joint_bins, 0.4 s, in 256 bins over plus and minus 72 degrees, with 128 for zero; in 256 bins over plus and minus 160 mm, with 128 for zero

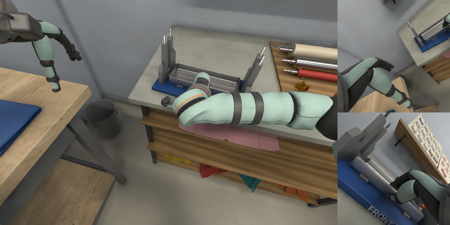R joints 90 43 -76 109 59 -132 153, 628 -106 34, 52 -18 -83, 76 -35 55, 0, tips 13 32 104, 20 45 105, 5 44 105. L joints 126 88 -79 127 116 -96 98, 497 208 202, 0 0 -100, -100 0 0, 81, tips 13 10 103, 18 -89 104, 3 -89 105. Torso joints 122. Base. Head 0 34. Camera 235 1 396, 62 0 -79, 0 -100 0

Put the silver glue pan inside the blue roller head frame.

127 127 126 128 125 126 130 0 128 128 128 128 128 128 128 129 128 128 128 128 128 128 128 128 255 128 128 128 128 128 128 128 128 128 128 128 128 128 128 128
